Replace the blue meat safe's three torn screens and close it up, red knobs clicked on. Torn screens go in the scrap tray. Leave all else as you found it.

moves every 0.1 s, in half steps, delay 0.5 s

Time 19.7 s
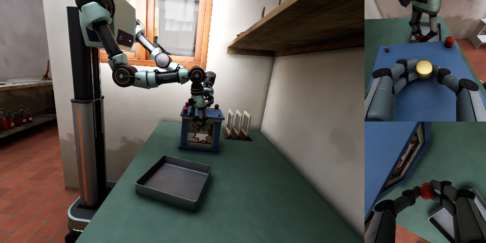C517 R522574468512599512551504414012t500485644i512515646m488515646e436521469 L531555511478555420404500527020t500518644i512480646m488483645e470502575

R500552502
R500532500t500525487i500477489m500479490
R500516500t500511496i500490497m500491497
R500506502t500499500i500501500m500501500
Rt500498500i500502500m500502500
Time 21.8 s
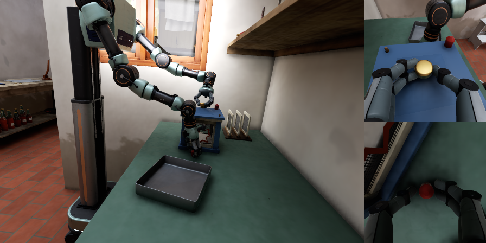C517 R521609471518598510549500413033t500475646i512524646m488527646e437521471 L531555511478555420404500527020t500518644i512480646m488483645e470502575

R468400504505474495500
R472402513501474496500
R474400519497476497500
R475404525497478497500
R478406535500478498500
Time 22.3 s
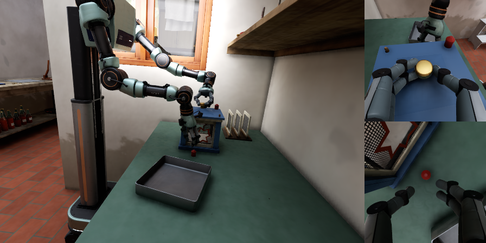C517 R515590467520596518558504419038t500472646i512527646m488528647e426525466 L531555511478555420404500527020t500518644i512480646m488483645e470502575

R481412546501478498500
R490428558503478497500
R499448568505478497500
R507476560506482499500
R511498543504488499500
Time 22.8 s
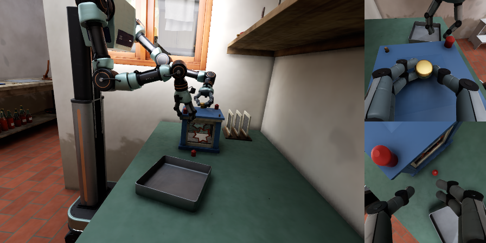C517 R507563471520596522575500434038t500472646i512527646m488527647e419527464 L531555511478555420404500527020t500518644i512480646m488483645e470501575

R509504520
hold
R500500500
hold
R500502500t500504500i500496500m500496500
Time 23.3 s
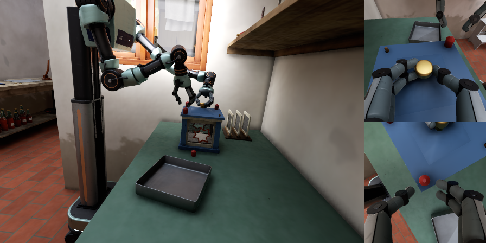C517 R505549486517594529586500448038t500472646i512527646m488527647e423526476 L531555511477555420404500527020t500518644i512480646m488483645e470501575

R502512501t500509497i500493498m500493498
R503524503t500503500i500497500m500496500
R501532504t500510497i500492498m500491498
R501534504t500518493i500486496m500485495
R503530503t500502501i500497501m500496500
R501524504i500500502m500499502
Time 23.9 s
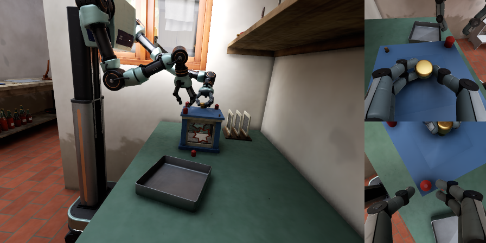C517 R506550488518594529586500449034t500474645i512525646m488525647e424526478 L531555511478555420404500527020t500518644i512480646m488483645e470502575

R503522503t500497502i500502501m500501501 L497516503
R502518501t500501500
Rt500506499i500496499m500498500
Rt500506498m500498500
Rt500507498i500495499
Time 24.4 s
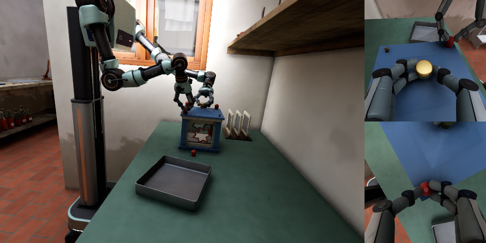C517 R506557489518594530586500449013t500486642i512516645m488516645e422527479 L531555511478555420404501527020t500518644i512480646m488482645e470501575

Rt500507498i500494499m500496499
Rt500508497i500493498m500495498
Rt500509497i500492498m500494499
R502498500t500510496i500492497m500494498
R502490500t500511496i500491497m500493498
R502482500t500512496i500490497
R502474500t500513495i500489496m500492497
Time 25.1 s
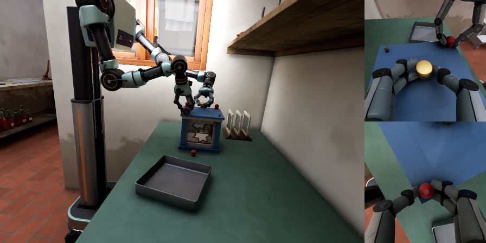C517 R507560489517594529586500449016t500484644i512517646m488516646e421527480 L531555511478555420404500527020t500518644i512480646m488482645e470501575

R502468500t500514494i500488496m500491497
R500472500t500515494
R500474502t500515493i500487495m500490496
R500482502t500516493i500486495m500489496
Ri500485494
Rt500517492m500488496
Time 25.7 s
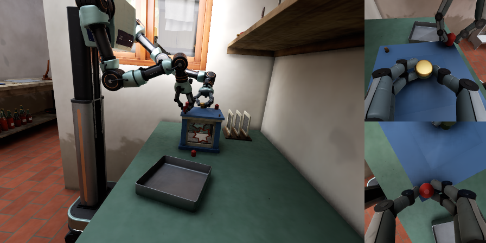C517 R507556489518594529586500449015t500484645i512517646m488515646e422527480 L531555511478555420404500527020t500518644i512480646m488482645e470502575

hold
R501500498t500519491i500484494m500487495
R498498484502498501500i500483494m500486495
R496500468503494503500t500520490i500482493
R488520447499494502500m500485494
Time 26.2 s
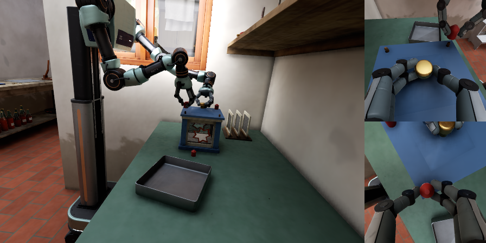C517 R507551489518594529586500449014t500485644i512517646m488515646e423526480 L531555511478555420404500527020t500518644i512480646m488483645e470501575

R483544432494496501500t500521489i500481492m500484494
R480570439492498500500
R484588455491498498500t500522488i500480491m500483493
R491598471498498500500
R497602480507498502500t500524487i500478490m500482492
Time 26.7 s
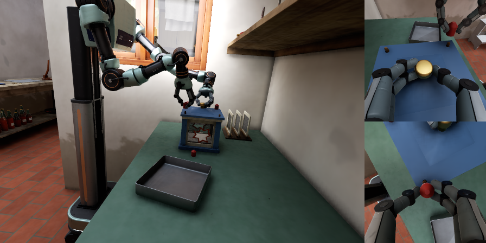C517 R506552485516594531587501452014t500485644i512517646m488515646e424526475 L531555511478555420404500527020t500518644i512480646m488483645e470501575

R500604485511502503500
R501604489511508501500t500525487i500477490m500480492
R502598501503508497500
R501594512496506493500t500526485i500476489m500479491
R499578513495502495500
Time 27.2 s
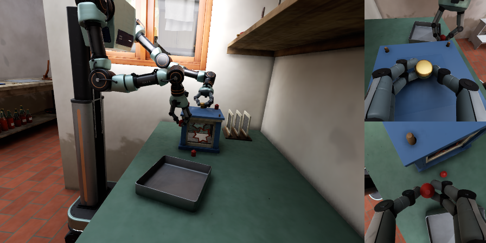C517 R502574472514595528589500454014t500486644i512517646m488515646e416527463 L531555511478555420404500527020t500518644i512480646m488482645e470501575

R499558504t500527484i500475488m500478490
R502540501
R502526500t500522489i500480492m500482493
R500514500t500508497i500493498m500494498
Rt500499500i500501500m500501500
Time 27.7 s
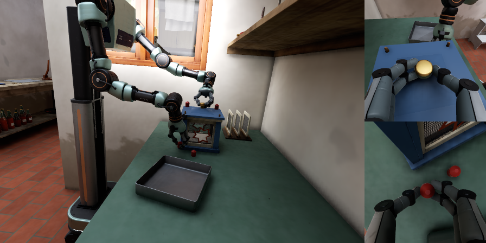C517 R502601471517594531586501449013t500486644i512517646m488515646e416527463 L531555511478555420404500527020t500518644i512480646m488482645e470502575

Rt500498500i500502500m500502500
Rt500497500i500503500m500503500
Rt500497500i500504500m500505500
Rt500494501i500505500m500508501
Rt500494501i500503500m500509501
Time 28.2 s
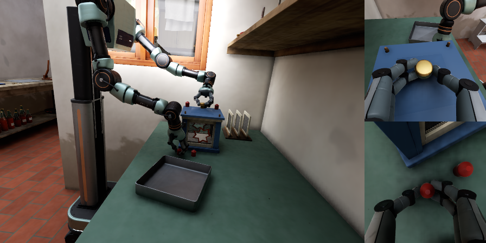C517 R502609472517594530586500450015t500485644i512518647m488516646e419527465 L531555511478555420404500527020t500518644i512480646m488482645e470501575

Rm500509501
Rm500508501
hold
R500502500t500499500
Rm500504501
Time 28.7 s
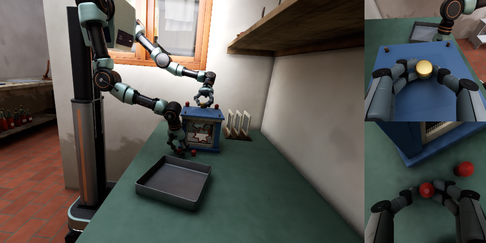C517 R502609472517594530586501450025t500479644i512523647m488520646e419527465 L531555511478555420404500527020t500518644i512480646m488482645e470501575

hold
Rm500503502
R500500500 L497514503
R500486498m500502502 L497504503
R499472494t500495501i500505500m500507501 L497496503t500474487i500522491m500519493
R497454488504500501500m500504500 L497494503t500491497i500508498m500507498
R494440485506498500500m500501499 L497492503t500501500i500499500m500499500
R494436491t500498500 L497490503t500502500i500498500m500498500
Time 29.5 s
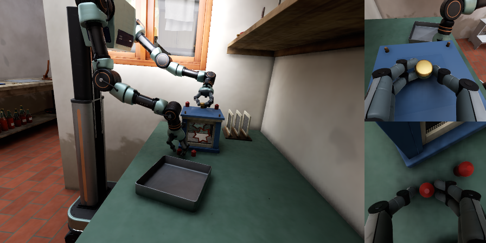C517 R502609472517594530586500450032t500475645i512524647m488525646e418527465 L531555511478555420404500527020t500518644i512480646m488482645e470501575

R496438499498498499500 L497486503t500502500i500497500m500497500
R498454509496500499500 L498476509t500503500i500496500m500497500
R500472515496504501500 L501464518500498500500t500504500i500496500m500497500
L511458528507494502500t500505500i500497500m500496500
R500496506 L521456534512488505500i500498500m500496501
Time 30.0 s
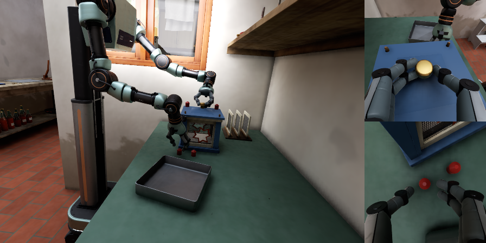C517 R502599469516593532587502450041t500471646i512528647m488530647e415527461 L531554511477556420404499527024t500521645i512479647m488481645e468503575

L527460532518482506500t500502501
L528470530522476507500t500501501
L529468532522474507500
L525468535522476507500
L524464537522476507500
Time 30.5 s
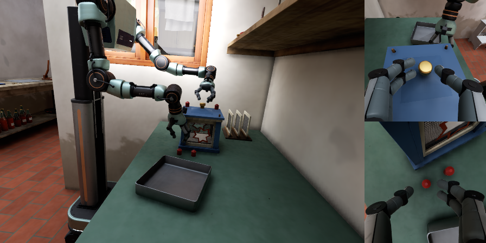C517 R502590470517594530586501449042t500470646i512529647m488529647e413528462 L534546515480558421403498524034t500526645i512474647m488475646e467505576

L522464536522476505500
L522464538522474505500
L522464538522474505500
L520464536521476503500
L519466532519478503500
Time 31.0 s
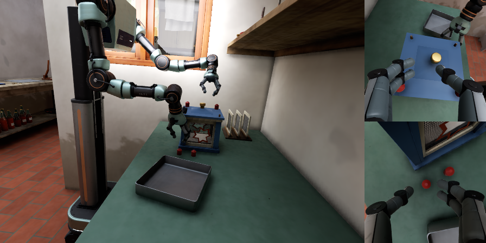C517 R502590471517594530586501449042t500470646i512529647m488529647e413528462 L542537524492572431401489501037t500528646i512473647m488474646e468504577

L512474524515484502500
L506480517509488502500
L502490510504494501500
L499496504
hold
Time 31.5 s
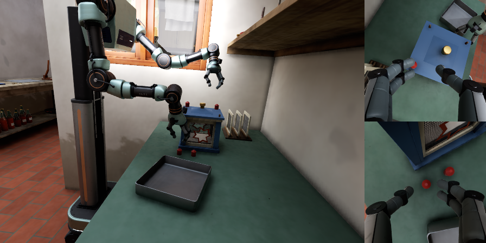C517 R502590471517594530586501449042t500470646i512529647m488529647e413528462 L549528534503585447404488475037t500528646i512473647m488474646e471501577

hold
hold
hold
hold
R496496501
hold
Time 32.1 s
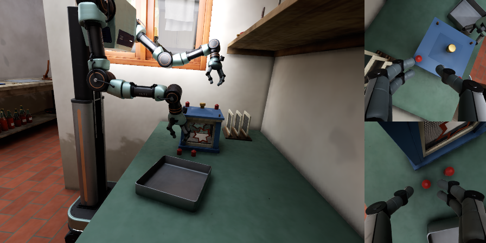C517 R502590471517594530586501449042t500470646i512529647m488529647e413528462 L551525538506588452406488467037t500528646i512473647m488474646e472499577

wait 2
B500496501
B498485504
B496469509
B494455513
B493447515
R495502489 B493447514
B493451513
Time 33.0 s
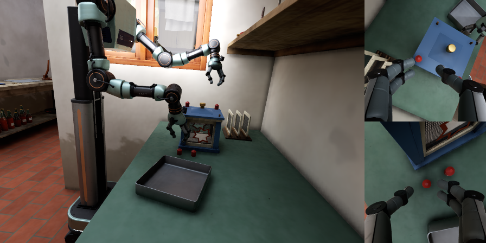C517 R502590470517594530586501449042t500470646i512529647m488529647e413528461 L550525538506588452406488467037t500528646i512473647m488474646e472499577

B495463511
B497479507
hold
hold
hold
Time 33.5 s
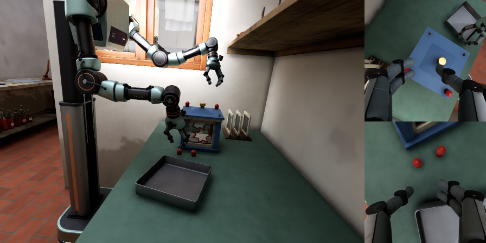C517 R499590452515594531588501453042t500470646i512529647m488529647e411528440 L545525521508588453408488463037t500528646i512473647m488474646e465499557

hold
hold
hold
hold
hold
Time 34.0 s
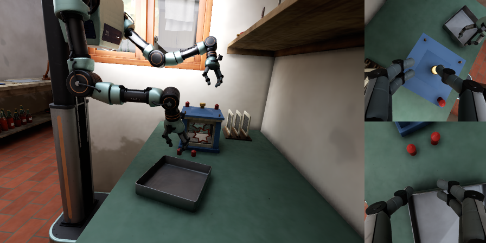C517 R499590445515594531589501455042t500470646i512529647m488529647e411528430 L543525515509588453409488461037t500528646i512473647m488474646e463499549

hold
hold
R508486509503496506500 L503508507502494500500
R520472519506492511500 L509520517506488499500
R533452533510486512500 L518538529510482498500
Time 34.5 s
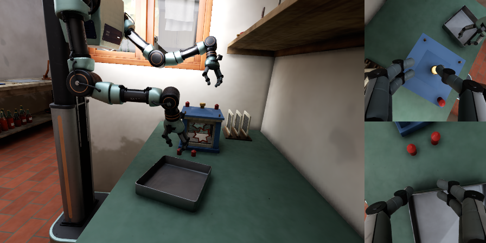C517 R499590444515594531589501455042t500470646i512529647m488529647e411528430 L543525514509588453409488461037t500528646i512473647m488474646e462499549

R535434546512482512500 L523550538512478498500
R533422557513482506500 L525558544512476500500
R526418562514484497500 L523560547514474499500
R525418567515486491500 L518558541514474497500
R527424566514486487500 L512548532511476496500
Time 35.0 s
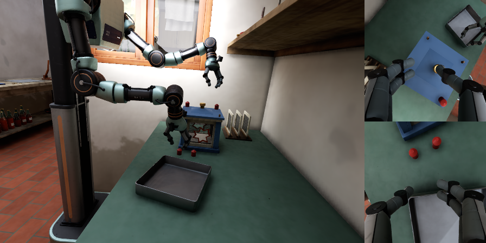C517 R501587447510594533590505458042t500470646i512529647m488529647e416527431 L544528516511589455410489457037t500528646i512473647m488474646e462500549

R539436568517484491500 L508538523507482497500
R551448568520482496500 L506528513506490499500
R559456566523480504500 L503516506504494499500
R560462558524480510500
R551456556527480511500
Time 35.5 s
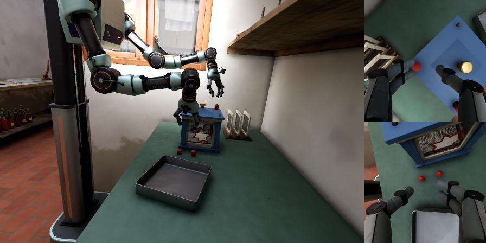C517 R510568462502589545596511473042t500470646i512529647m488529647e429524437 L552543528520593469422496437037t500528646i512473647m488474646e461502552

R539452558528482509500
R526460564528488499500
R519468570528494489500
R508484564525504481500
R500498555520510478500
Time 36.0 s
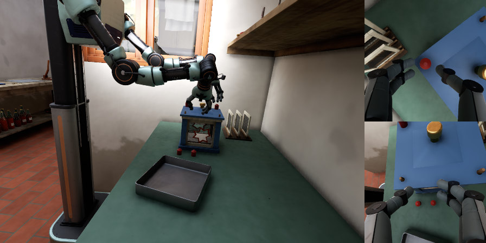C517 R524554480493579561599514493042t500470646i512529647m488529647e448513444 L554550531524594476429500430037t500528646i512473647m488474646e460503552

R493508540515512481500
R493508528508510486500
R494506513503506493500 L498498500
R497502505502502498500
hold
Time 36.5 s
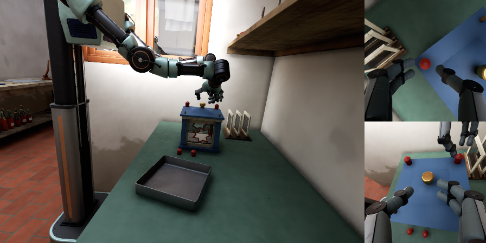C517 R532544498489561578599511505042t500470646i512529647m488529647e458503448 L554550531524594476429500430037t500528646i512473647m488474646e460503551

hold
hold
hold
R496496499
R495496497 L496496499
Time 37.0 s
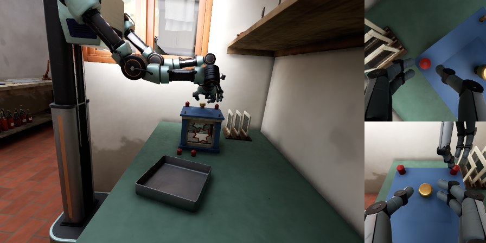C517 R531546505501556583600500499042t500470646i512529647m488529647e451510451 L553550531524594476429500430037t500528646i512473647m488474646e460503552

hold
hold
hold
R496514509t500504499i500497499m500497499 L498510498t500499500i500501500
R495530517t500514496i500490497m500489497 L499522496t500489497i500508498m500508498
R496536521t500505500i500495500m500495500 L501530496t500497500i500504500m500503500
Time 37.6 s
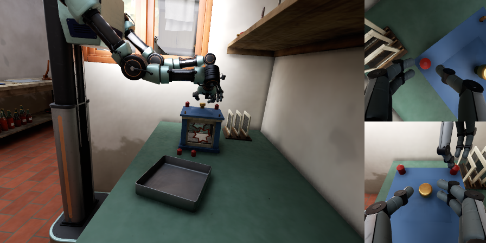C517 R531546504501556583600500499042t500470646i512529647m488529647e451510451 L553550531524594476429500430037t500528646i512473647m488474646e460503552

R497530517t500503501i500497501m500497501 L501528496t500492498i500507499m500506499
R496518509t500501502i500498502m500498502 L501526496t500483494i500514496m500514496
Rt500503500i500496500m500501500 L499520496t500497501i500504501m500503501
Rt500505500i500495500 L498510498t500505502i500497501m500502501
Rt500506498i500494498m500494498 Lt500493498i500506499m500503500
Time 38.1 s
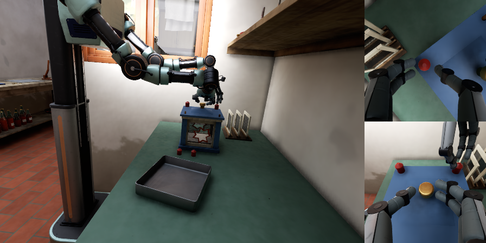C517 R531551506501556583600500499029t500478644i512523645m488523645e451510452 L554553531524594476429500430029t500522645i512477646m488477646e460503551

Rt500518493i500484494m500483495 Lt500478489i500518492m500516493
Rt500528485i500475490m500475491 Lt500466480i500528487m500525488
Rt500530484i500474489m500477491 Li500525488
Rt500530484 Li500526488m500524489
R498496498t500532481i500472487m500476489
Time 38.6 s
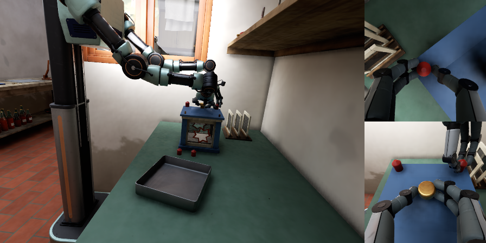C517 R530554508501556583600500499026t500480646i512522647m488523646e451509453 L554559530524594476429500430021t500520645i512480646m488482646e460502551

Rt500534480i500470487m500475489
R498498498i500470486
R498506498
R498516498 L498494500
R498516498 L498486500
R498516498 L500478500498502500500i500527487
L500478500
L500478500
L500476500
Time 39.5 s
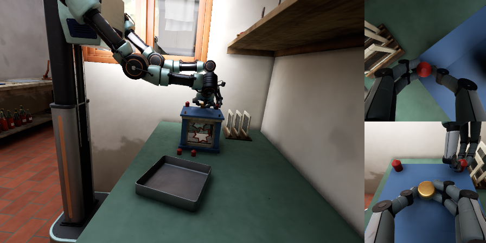C517 R531555508501556583600500499020t500482644i512520646m488518645e451509453 L554560530524594476429500430013t500515643i512484645m488485645e460502551

Ri500471487m500474488 L500476500
L500484500
L500494500
hold
hold
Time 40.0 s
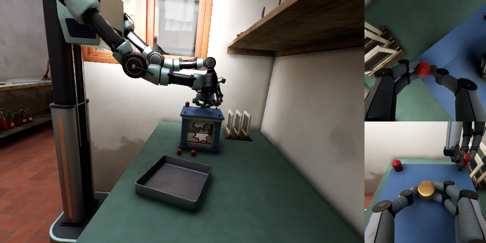C517 R531555508501555583600500499020t500482644i512520646m488518645e452508453 L554554530524594475428500430013t500514643i512483646m488485645e461502551

hold
hold
L504502501
Lt500471483i500528486
hold
L502500500
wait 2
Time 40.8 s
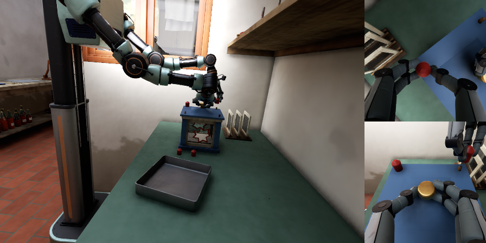C517 R531555508501555583600500499020t500482644i512520646m488518645e452508453 L554551530524594475428500430013t500514643i512483646m488485645e461502551

L494496511500498498500
L486494525502494498500
L468506547503492493500
L451520562504490489500
L435540567508492488500
L430552562512496488500
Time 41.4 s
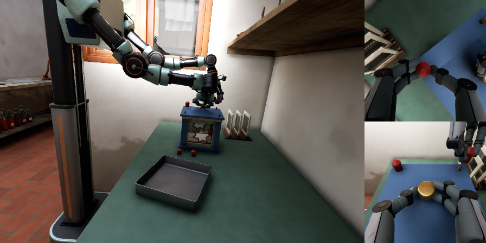C517 R531555508501555583600500499020t500482644i512520646m488518645e452508453 L555551530524594475428500430013t500514643i512483646m488485645e462501551

L433568553511498494500
L441580544509498502500
L447588534506496511500
L450592526501494516500
L450594515497496517500
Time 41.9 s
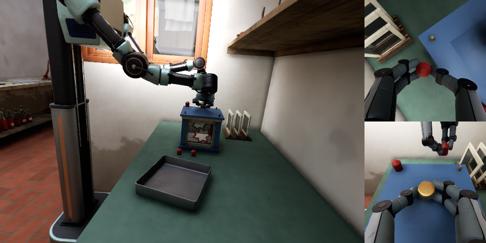C517 R531555508501555583600500499020t500482644i512520646m488518645e452508453 L542557544534592482434509426013t500514643i512483646m488485645e447515557

L447596508493500516500
L450592491491508508500
L453590476489516498500
L465582476493516495500
L486566490
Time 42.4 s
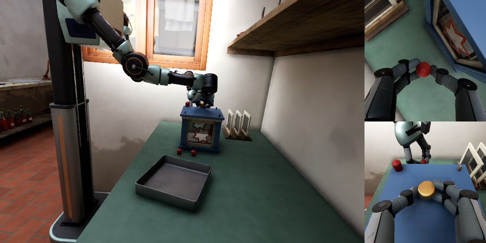C517 R531555508501555583600500499020t500482644i512520646m488518645e452508453 L527579554528595487436509424013t500514643i512483646m488485645e432523562

L500550498
L502536500t500474486i500526487m500522490
L502518500t500488495i500512495m500510496
Lt500501500i500500501m500499500
L500500500t500501500i500498500m500498500
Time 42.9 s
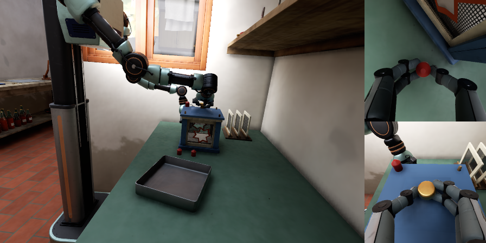C517 R531555508501555583600499499020t500482644i512520646m488518645e452508453 L515603551524595478429502430013t500514643i512483646m488485645e425526564

Lt500502500i500497500m500497500
Lt500502500i500497500m500497500
Li500498500
Lm500498500
Lm500498500
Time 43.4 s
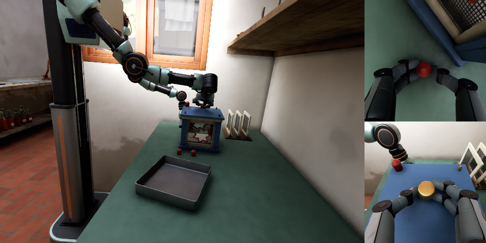C517 R531555508501555583600500499020t500482644i512520646m488518645e452508453 L515609551524595479429502430016t500517643i512482646m488484645e428525563

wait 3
L498480502
L495458505498500500500t500504500i500496500m500497501
L490436514493498503500t500506501i500495500m500495501
L488420521489500508500t500507501i500495500m500494501
R498516498 L485408517491510508500t500506501
